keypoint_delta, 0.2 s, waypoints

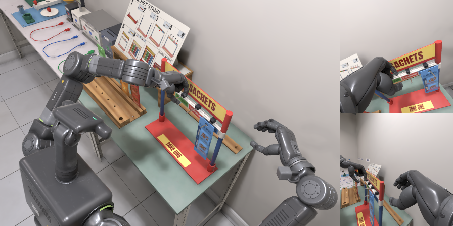R 288 609 455, -50 61 61, 28 -56 78, 36, tips 15 21 124, 21 72 125, 4 72 125, -12 73 122, -27 75 109. L 73 653 646, 36 93 -3, -68 23 -70, 13, tips 15 -27 124, 15 -66 125, 6 -44 74, -10 -40 66, -21 -39 60. Base. Camera 1003, 4 75 66, 100 -5 0

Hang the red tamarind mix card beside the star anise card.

R500500500499503496502498503t500500500i500500500m500500500r500499500l500499500 L458500549482504495489506502t500500500i499499500m500500500r500500500l500500500 B500500500
